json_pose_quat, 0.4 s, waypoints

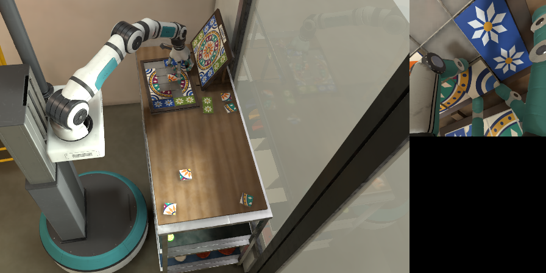R 564 505 44, 11 0 -99, 99 7 11, 55, tips 0 -35 147, 100 -32 139, 21 29 147, -21 29 146, -100 -32 139. Base. Camera 300 -886 1539, 17 52 -83, 98 -18 9
{"arm": {"position": [0.564, 0.505, 0.044], "rotation": [0.038, 0.683, 0.729, 0.037], "gripper": 0.055, "thumb": [0.000, -0.035, 0.147], "index": [0.100, -0.032, 0.139], "middle": [0.021, 0.029, 0.147], "ring": [-0.021, 0.029, 0.146], "little": [-0.100, -0.032, 0.139]}, "base": [0.000, 0.000, 0.000]}

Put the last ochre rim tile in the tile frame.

{"arm": {"position": [0.564, 0.505, 0.041], "rotation": [0.038, 0.685, 0.726, 0.037], "gripper": 0.058, "thumb": [0.000, -0.036, 0.147], "index": [0.100, -0.033, 0.139], "middle": [0.022, 0.030, 0.147], "ring": [-0.022, 0.030, 0.147]}}
